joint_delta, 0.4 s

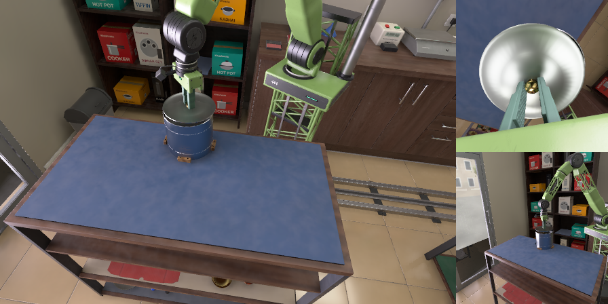R joints 9 30 116 0 34 8, 734 -111 1113, 0 0 -100, -30 -95 0, 22. Torso joints 755. Base. Camera 1205 392 1610, -57 -39 -72, -62 78 6

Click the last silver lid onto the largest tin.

R518511516498475484491 B500500500
